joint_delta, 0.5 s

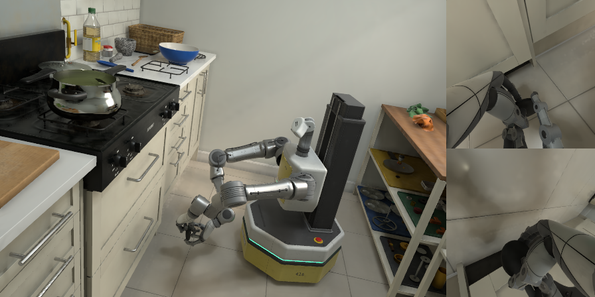R joints 80 12 -120 100 8 -76 20, 589 83 159, 90 -35 -26, 14 80 -58, 76, tips 11 3 134, 26 95 135, 7 95 135, -11 45 65. L joints 89 44 -121 109 46 -33 103, 598 82 167, -29 -11 -95, -94 21 26, 0, tips 17 -37 123, 21 -55 123, 7 -48 68, -11 -47 60. Torso joints 75. Base. Camera 708 1719 1408, -13 -91 -40, -99 7 15

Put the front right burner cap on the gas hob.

R500502500500498502501481t499508500i499494500m500495500r500502496 L500502500500499502499500t502497499i501507496m500500500r500501500 B500500500
